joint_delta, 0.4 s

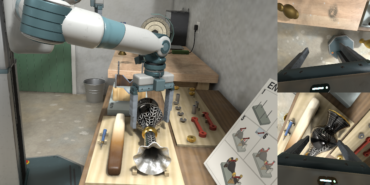R joints 84 85 -97 111 -95 78 -76, 450 -544 859, 0 0 -100, 98 21 0, 118. L joints 105 70 -80 138 112 -102 71, 380 330 1078, 0 0 -100, 0 -100 0, 128. Torso joints 688. Base. Camera 180 -1302 1237, 27 91 -33, 96 -26 5

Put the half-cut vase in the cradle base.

R496500499500498494500460 B500500500
